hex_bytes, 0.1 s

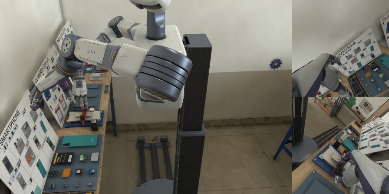R -344 845 1220, 0 100 0, 16 0 -99, 33, tips 15 23 124, 24 71 125, 6 70 125, -10 40 66, -21 39 59. L -302 502 737, 0 100 0, 100 0 2, 96, tips 15 12 123, 21 -106 124, 4 -106 125, -13 -107 122, -28 -104 102. Base. Camera 902, -1 55 84, 100 2 0

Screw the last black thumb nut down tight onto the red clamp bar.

7FD8027FA8037F77F1A8A800800800800800800800800800800800800800800800800800800800800800000800800800800800800800800800800800800800800800800800800
